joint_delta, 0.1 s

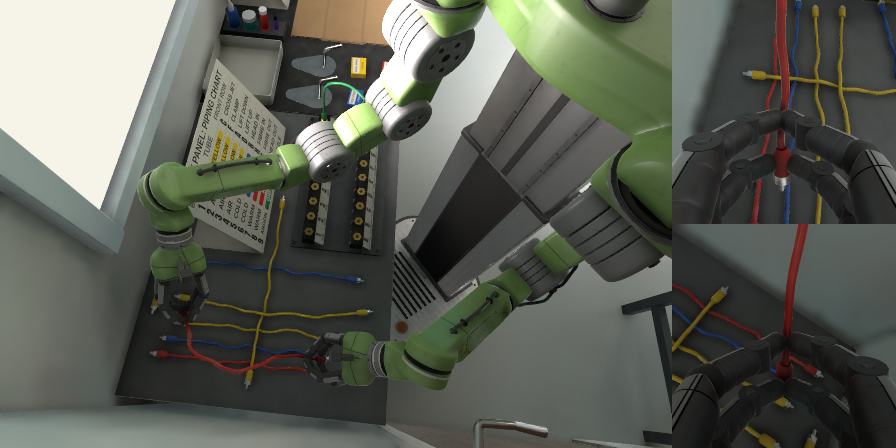R joints 7 7 50 55 72 -108 38, 656 -112 969, 39 57 -72, 92 -18 35, 0, tips 19 -5 148, 18 10 148, -18 6 145, -18 -7 145. L joints 3 -43 59 96 56 -90 81, 485 97 925, 56 -45 -69, -59 -81 4, 0, tips 19 3 146, 18 -7 147, -18 -12 146, -18 10 145. Torso joints 710. Base. Camera 511 161 1776, -24 -31 -92, -84 55 3

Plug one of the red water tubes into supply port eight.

R501427513565507585519500t500510495i500484493m500494497r500506497 L498510464518507597441500t500466474i500547459m500546465r500456466 B500500500
